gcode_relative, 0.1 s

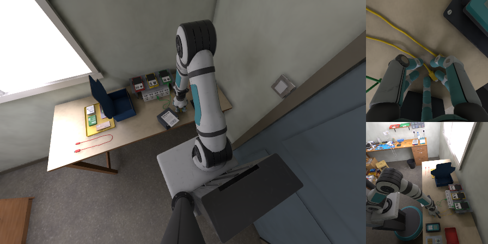R 513 -74 869, 13 -5 -99, -92 37 -14, 38, tips 0 -27 147, 24 -8 146, 16 22 147, -16 22 147, -26 -8 146. Base. Camera 0 158 1692, 42 -21 -89, -44 -90 0

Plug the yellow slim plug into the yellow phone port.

G91 G1 X0.2 Y-1.2 Z-0.9 A-0.1 B0.0 C-0.2 S32.4
M100 (thumb) 0.0 2.6 -1.0
M100 (index) -4.4 1.5 -1.8
M100 (middle) -2.0 -2.6 -1.0
M100 (ring) 1.9 -3.0 -1.5
M100 (little) 3.2 1.0 -1.1
